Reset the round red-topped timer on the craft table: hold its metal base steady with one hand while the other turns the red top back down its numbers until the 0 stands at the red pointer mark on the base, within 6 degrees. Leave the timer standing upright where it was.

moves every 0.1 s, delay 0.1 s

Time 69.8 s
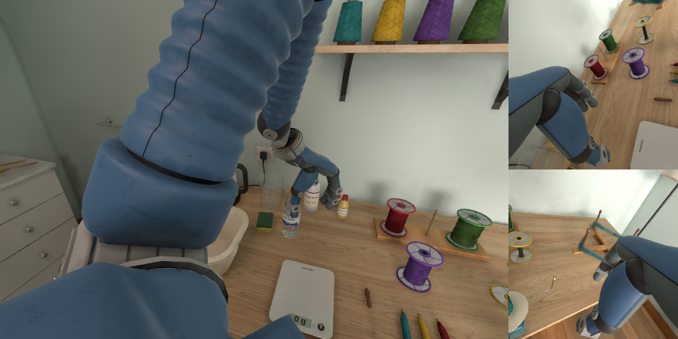C527 R686601269491598519590500544060t527515698i527630700m511570620r482564606e601465185 L546608404497600504410499456092t527486698i542370700m511366700r482435606e516455327 E563527

R451481544519499511500t500501500i500497500 L525492536507500502500t500490500m500510500
R450483545520499511500t500508500i500489499m500500497r500501497 L525493537507500502500t500490500i500503500m500505500
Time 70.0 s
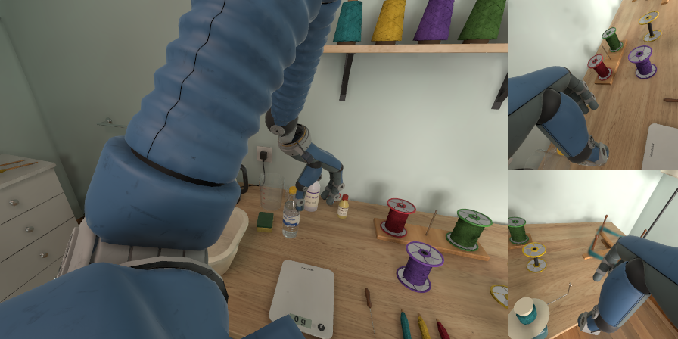C527 R678598277486595528590500544054t527519698i527627700m511570620r482564606e601465180 L550607411495600507410499456080t527480698i542375700m511373700r482435606e518457328 E563527

R450485545521499512500t500504500i500499500m500500499r500501500 L525495537508500502500t499500500i500502500m500501500
R450488545522499512500r500500501 L526495537509500502500t500493499i499505499m500505499r500500497
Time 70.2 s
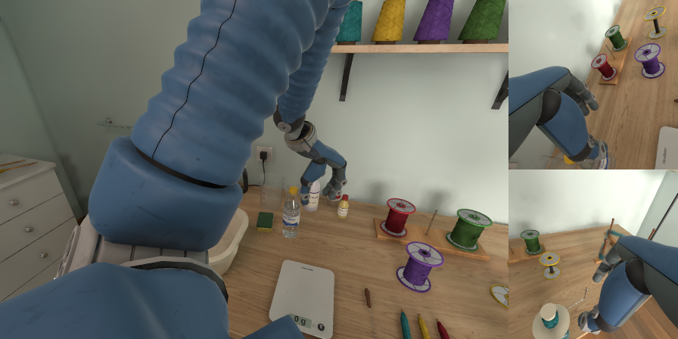C527 R670595286481591538589500545047t527523698i527621699m511570618r482565605e604466175 L554606417493599510410499456075t527476698i542376700m511375700r482435606e521459329 E563527

R450489545522499512500t500501500m500500502 L525497537509500503500t500501500i500501500m500501500r500500501
R450492545523499513500m500500501 L526497537509500503500t501492499i500503499m500504499r500500499
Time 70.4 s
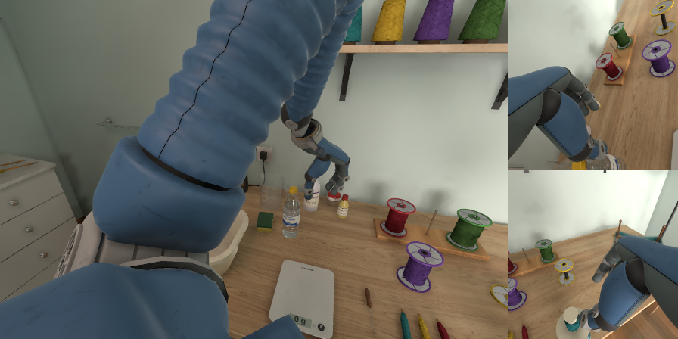C527 R662593294476585548589500545049t527523698i527625700m511570619r482565607e609470170 L558606423492599514410499456070t527474698i541379699m511378699r482435605e524461330 E563527

R449493546523499513500 L525498537509500503500t500500501i500497500m500498500r500500502
R449496546524499513500 L525499537509500502500
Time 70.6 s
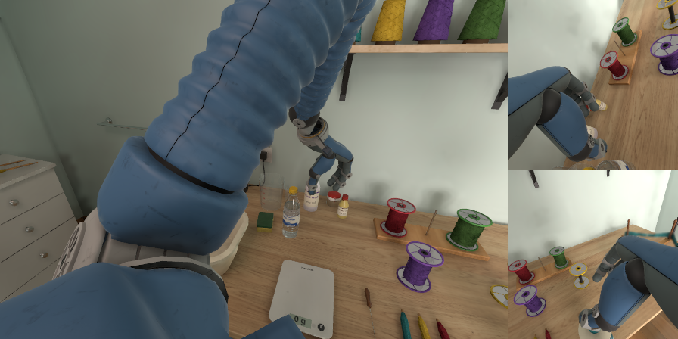C527 R654592302471577557589500545048t527524698i527626700m511570620r482565607e615476165 L562606430489598518410498456067t527472698i542379699m511378699r482435605e528464331 E563527

R449497546524499513500 L525500537509500502500i500497501
R450499545524499513500 L524501536509500502500t500501500
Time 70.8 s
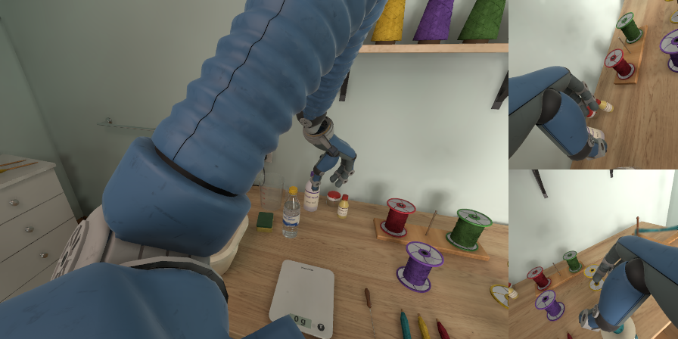C527 R645591310466567566589500546048t527524698i527626700m511570620r482565607e623486162 L566606436488597522410499456072t527474699i541376699m511376699r482435607e531467332 E563527

R452501545523500512500e548590498 L524501535509500502500
R452504545523500512500e539584513 L524501535509500502500
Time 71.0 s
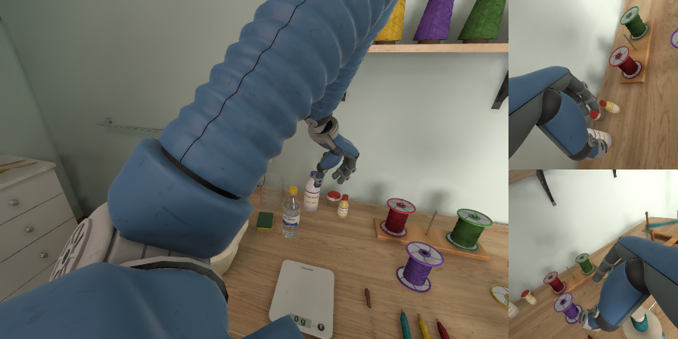C527 R637591319462557573589500546048t527524698i527626700m511570620r482565607e630498161 L570607442486595526410499456072t527474698i542376700m511376699r482435607e534471334 E563527

R451506545523500512500e532582525 L524501535508500502500
R449510546523499512500e526582536 L524502536508500503500
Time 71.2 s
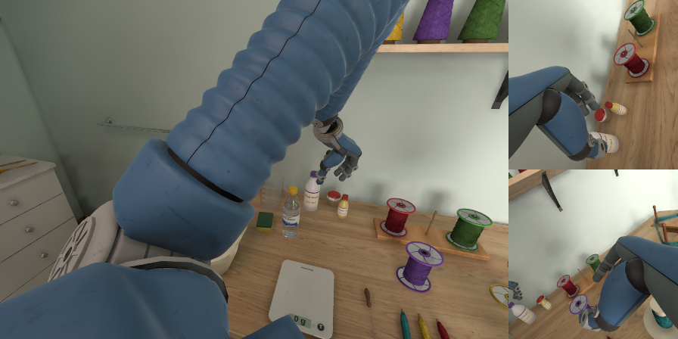C527 R629591326460546579589500546048t527524698i527626700m511570620r482565607e634508165 L574607448484594530411499455072t527474698i542376700m511376699r482435607e537474335 E563527

R448514547522499512500e522591541 L524503537508500503500
R449519547522499512500e516598545 L525504537508500503500
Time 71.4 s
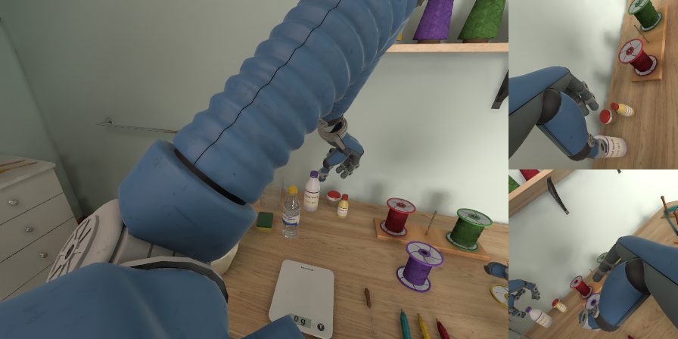C527 R621592335457534584589500546048t527524698i527626700m511570620r482565607e638520171 L578608455482593533411499455072t527474698i542376700m511376699r482435607e540478337 E563527

R449524546521500512500e510605545 L525505537508500502500
R451531545520500511500 L525505537508501501500e521539518
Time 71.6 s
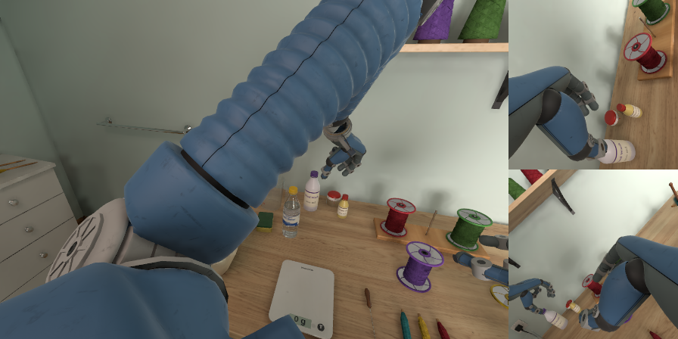C527 R613595343454522586588500547048t527524698i527626700m511570620r482565607e640534178 L582609461480591536411498455072t527474698i542376700m511376699r482435607e543483339 E563527

R453538542519500510500 L524506536507501501500e520541519
R458547538518500509500 L522507534507501501500e519543519
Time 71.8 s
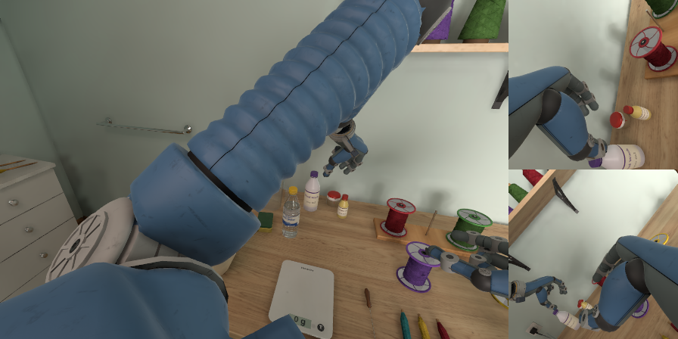C527 R605600350453511588588500547048t527524698i527626700m511570620r482565607e640551185 L586610467479590539411499455072t527474698i542376700m511376699r482435607e546489341 E563527

R463555532516501509500 L520509531506500501500e516542519
R472559524514501508500 L518509526505500501500e513538518
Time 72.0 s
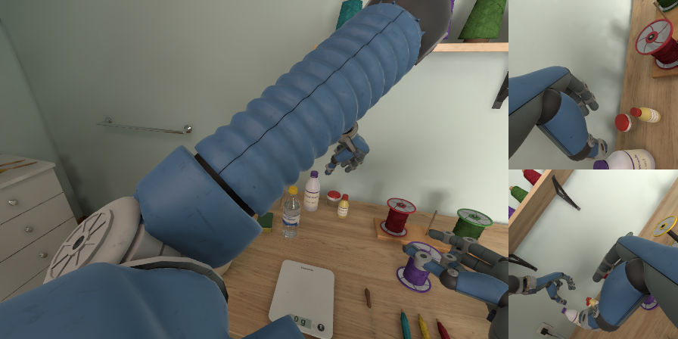C527 R599607356453500588588499547048t527524698i527626700m511570620r482565607e637568191 L590612472478588541411499455072t527474698i542376700m511376699r482435607e548494343 E563527

R479559516511501507500 L514509521e510535517
R488551508508501505500 L509508515504501500500e507529515
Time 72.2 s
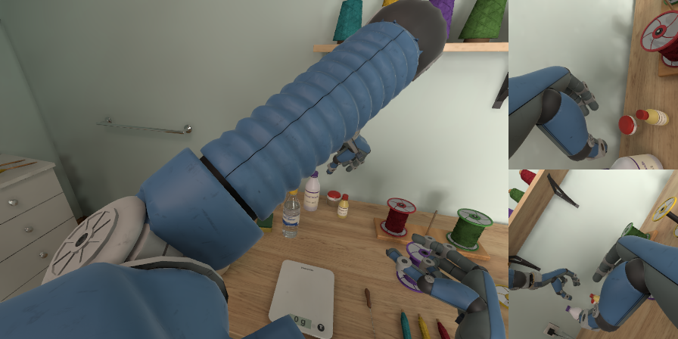C527 R595616360453492588588499547048t527524698i527626700m511570620r482565607e632583195 L593614476477588542411499455072t527474698i542376700m511376699r482435607e550499345 E563527

R492541503505501504500 L505508509e504523512
R496525500 Le502516509
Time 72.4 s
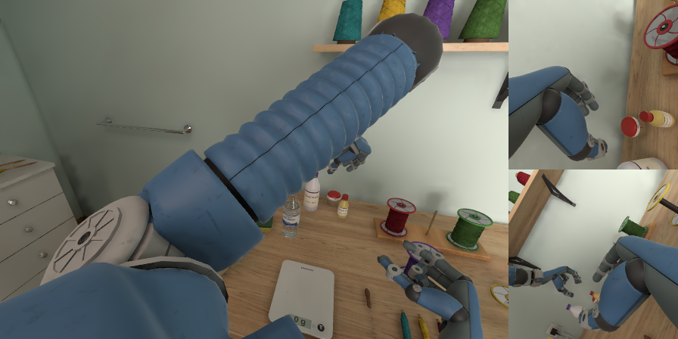C527 R594624361453487587588499547048t527524698i527626700m511570620r482565607e628591197 L594615479477587544411499455072t527474698i542376700m511376699r482435607e551502346 E563527

R498513499501501501500 L500502500
hold
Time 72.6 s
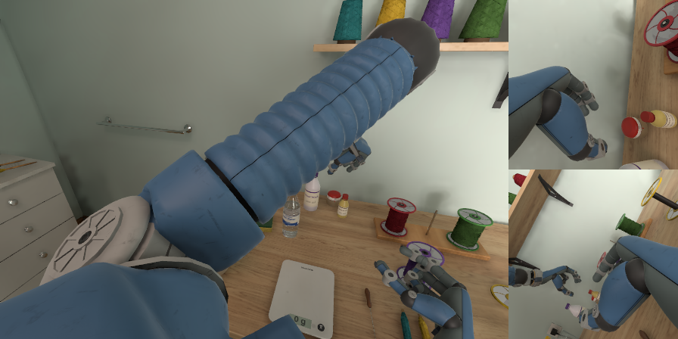C527 R594627361454486587588500547048t527524698i527626700m511570620r482565607e626594198 L594616479478587545410500455072t527474698i542376700m511376699r482435607e551502347 E563527

hold
hold
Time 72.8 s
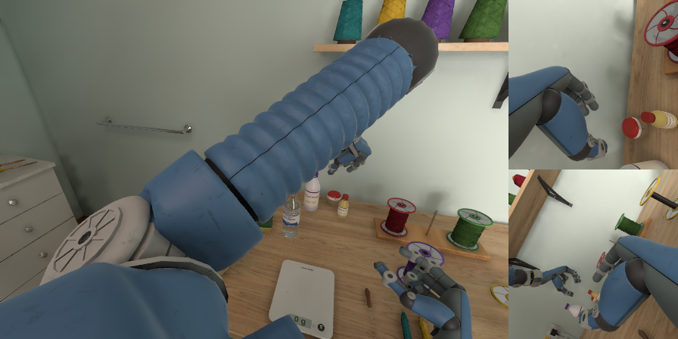C527 R594627361454486587588499547048t527524698i527626700m511570620r482565607e626594198 L595616479478587545410500456072t527474698i542376700m511376699r482435607e551502347 E563527

hold
hold
R499497498
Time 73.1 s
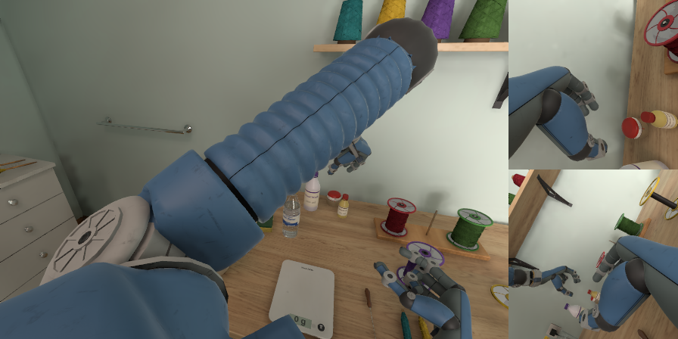C527 R594627361454486588588500547048t527524698i527626700m511570620r482565607e626594198 L594616480478587545410500456072t527474698i542376700m511376699r482435607e550502347 E563527

R500496497
hold
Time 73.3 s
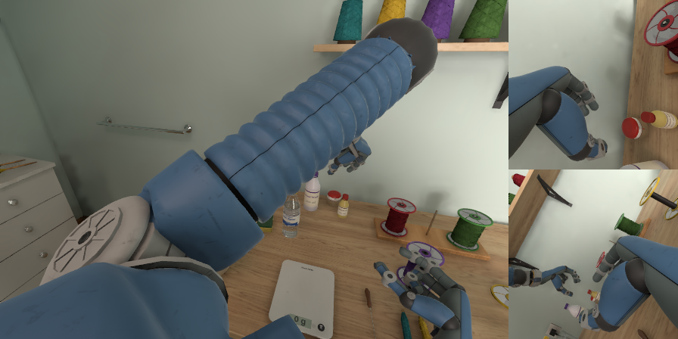C527 R594627361454486588588500547048t527524698i527626700m511570620r482565607e626594198 L595616480478587545410500456072t527474698i542376700m511376699r482435607e550502347 E563527

hold
L498498498
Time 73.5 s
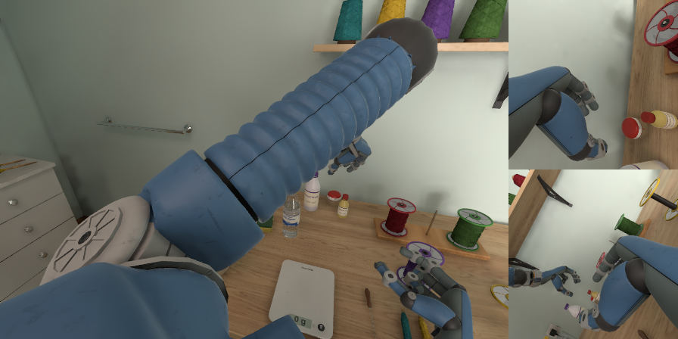C527 R594627361454486588588500547048t527524698i527626700m511570620r482565607e627594198 L595616479478587545410500456072t527474698i542376700m511376699r482435607e550502347 E563527

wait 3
L499504500
L500512503
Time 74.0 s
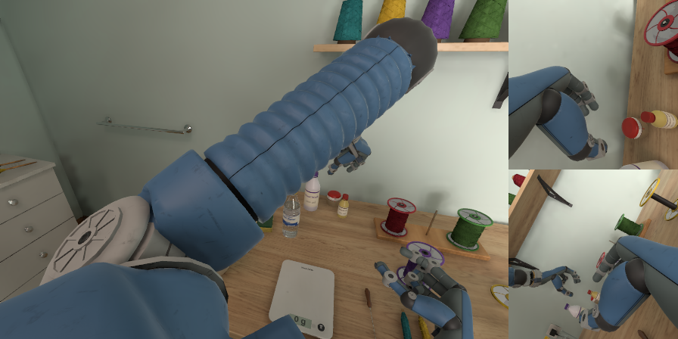C527 R594627361454486588588500547048t527524698i527626700m511570620r482565607e627594198 L594616480478587545410500456072t527474698i542376700m511376699r482435607e550502348 E563527

L500525505501502501500
L501537506502503501500
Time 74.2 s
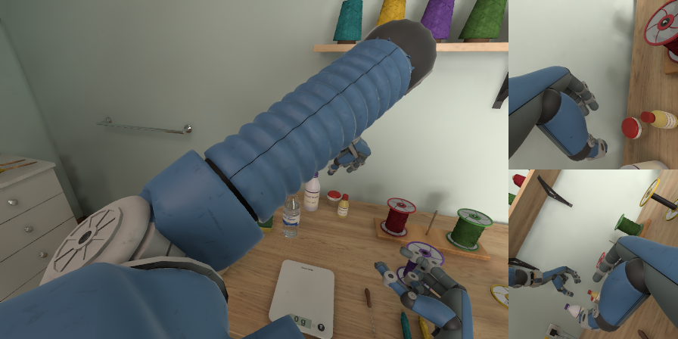C527 R594627361454486588589500547048t527524698i527626700m511570620r482565607e627594198 L595618480478587545410500456072t527474698i542376700m511376699r482435607e551505349 E563527

R499498499 L500548504
L500554502
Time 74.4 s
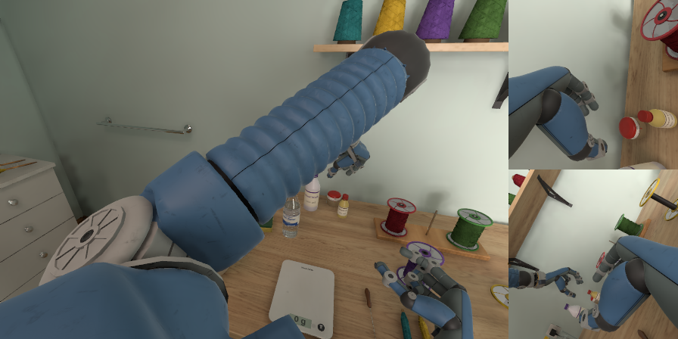C527 R594627361454486588589500547048t527524698i527626700m511570620r482565607e627594198 L595625482478586546410499457072t527474698i542376700m511376699r482435607e551509352 E563527

L499553500
L498549499
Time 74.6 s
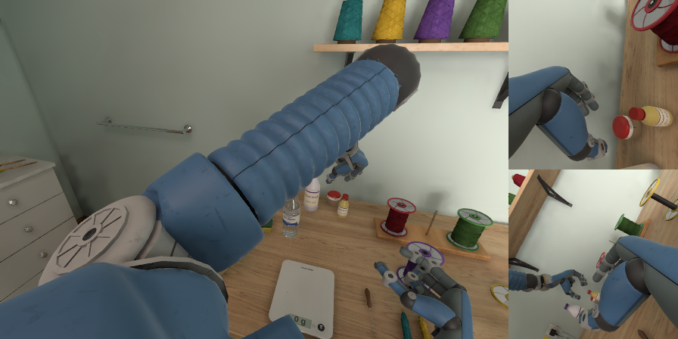C527 R594627361454486588589500547048t527524698i527626700m511570620r482565607e627594198 L595634482478586546409499458072t527474698i542376700m511376699r482435607e551514355 E563527

L499541498501501499500
L499533498
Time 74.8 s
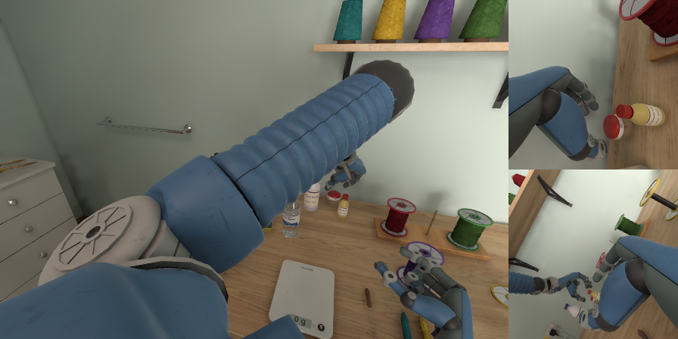C527 R594627361454486588589500547048t527524698i527626700m511570620r482565607e627594198 L595642483478586546409499458072t527474698i542376700m511376699r482435607e552520356 E563527

L499525497
L499519497
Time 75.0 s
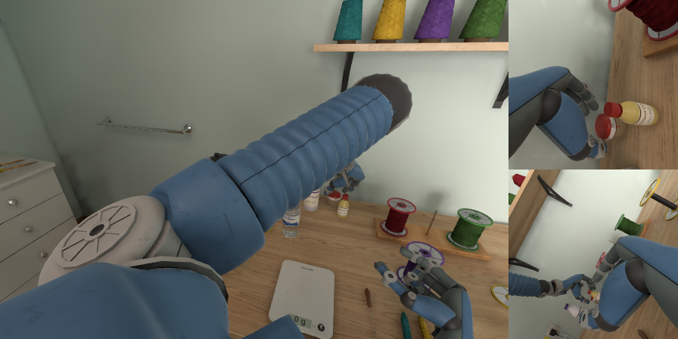C527 R594627361454486588589500547048t527524698i527626700m511570620r482565607e627594198 L595648483478586546409500458072t527474698i542376700m511376699r482435607e553524356 E563527

L499511497
hold
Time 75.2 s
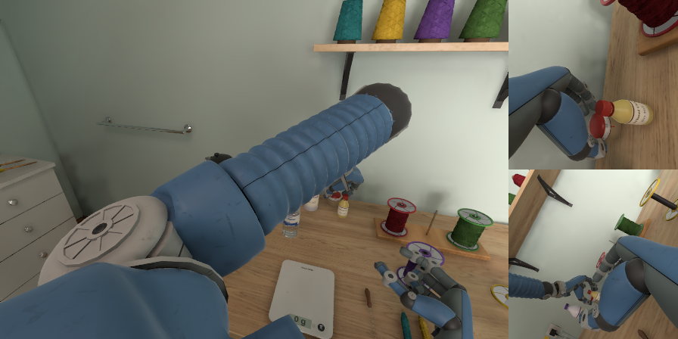C527 R594627361454486588589500547048t527524698i527626700m511570620r482565607e627594198 L595651483478586547409500458072t527474698i542376700m511376699r482435607e554527356 E563527

hold
hold
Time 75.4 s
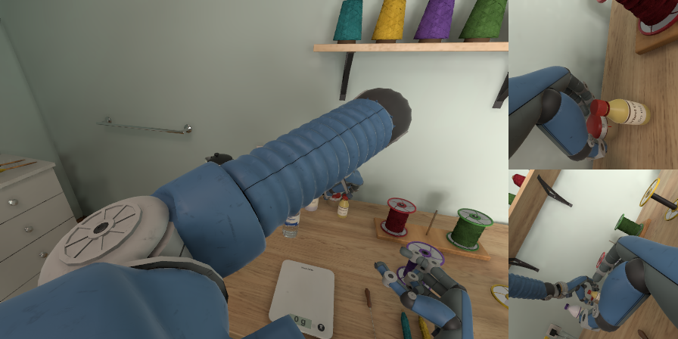C527 R594627361454486588588500547048t527524698i527626700m511570620r482565607e627594198 L595652483479586547409500458072t527474698i542376700m511376699r482435607e554527356 E563527

E498501
E481509
E452522
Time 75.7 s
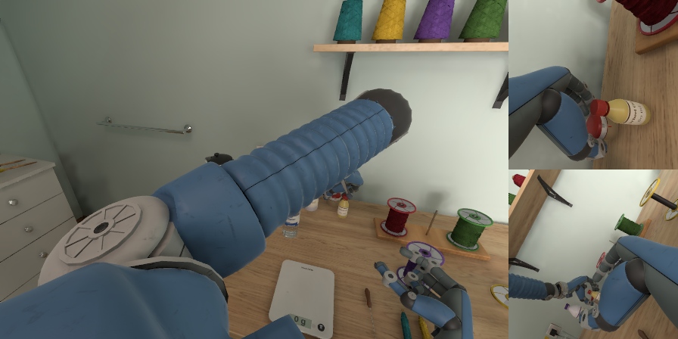C527 R593627361454486587588500547048t527524698i527626700m511570620r482565607e627594198 L594652483478586547409500458072t527474698i542376700m511376699r482435607e554528357 E563527

E419537
E396548
